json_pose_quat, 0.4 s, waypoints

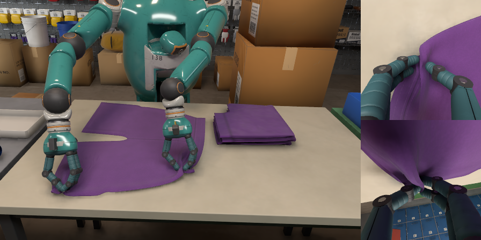R 718 -349 20, 50 4 -87, 17 98 14, 0, tips 0 -8 142, 12 6 144, -12 5 144. L 662 -15 20, 43 8 -90, -18 -97 -18, 15, tips 0 16 145, 12 -11 147, -12 -20 147. Base. Camera 1349 -141 533, -88 15 -46, 16 99 3
{"right": {"position": [0.718, -0.349, 0.020], "rotation": [0.256, 0.102, 0.960, 0.046], "gripper": 0.000, "thumb": [0.000, -0.008, 0.142], "index": [0.012, 0.006, 0.144], "middle": [-0.012, 0.005, 0.144]}, "left": {"position": [0.662, -0.015, 0.020], "rotation": [0.067, -0.968, 0.108, -0.217], "gripper": 0.015, "thumb": [0.000, 0.016, 0.145], "index": [0.012, -0.011, 0.147], "middle": [-0.012, -0.020, 0.147]}, "base": [0.000, 0.000, 0.000]}

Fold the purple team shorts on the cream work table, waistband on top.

{"right": {"position": [0.719, -0.349, 0.020], "thumb": [0.000, 0.015, 0.128], "index": [0.012, -0.012, 0.135], "middle": [-0.012, -0.012, 0.135]}, "left": {"position": [0.662, -0.017, 0.016], "rotation": [0.069, -0.968, 0.107, -0.216], "gripper": 0.000, "thumb": [0.000, 0.010, 0.145], "index": [0.012, -0.005, 0.146], "middle": [-0.012, -0.018, 0.146]}, "base": [0.000, 0.001, 0.001]}
